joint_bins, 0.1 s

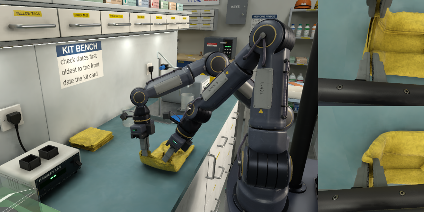R joints -38 62 -8 61 2 73 31, 488 117 78, -18 11 -98, 3 -99 -12, 7. L joints -80 37 -61 132 -17 14 40, 397 118 80, 47 12 -88, 3 -99 -12, 4. Torso joints 528. Base. Camera 58 833 567, 44 -84 -33, -89 -46 1

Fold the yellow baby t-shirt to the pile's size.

131 122 129 135 129 124 124 18 121 131 128 124 130 136 131 3 128 128 128 128
